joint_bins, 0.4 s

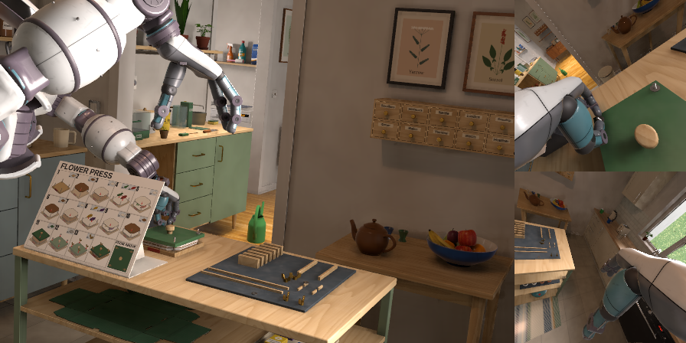R joints 96 105 -40 124 -79 88 -157, 393 -514 532, 1 -1 -100, 100 0 1, 119, tips 21 -14 152, 30 130 154, 6 130 155. L joints 108 77 -121 123 35 -72 105, 561 448 47, 0 1 -100, -75 -66 -1, 2, tips 24 -40 134, 27 -71 136, 9 -55 84. Torso joints 532. Base. Camera 69 -1783 687, 34 92 -18, 94 -33 8

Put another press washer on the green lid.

128 128 128 128 128 128 128 255 128 128 128 128 128 128 128 128 128 128 128 128 128 128 128 128 22 128 132 128 127 121 128 128 128 132 128 128 128 128
